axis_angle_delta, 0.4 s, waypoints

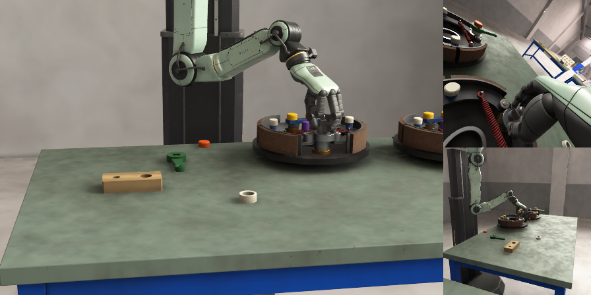R 317 348 934, 2 1 -100, 74 68 2, 35, tips 19 29 148, 30 84 149, 7 83 149, -13 51 73. Base. Camera 2111 190 1349, -96 -6 -26, -6 100 0

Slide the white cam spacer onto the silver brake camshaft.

position: 2.9 -1.9 1.9; rotation: -0.60 0.78 -0.15 0.4; gripper: 5.1; thumb: 0.0 -0.9 0.0; index: 0.1 0.9 0.0; middle: 0.1 0.9 0.0; ring: 0.0 -0.2 0.7
base: 0.0 0.0 0.0
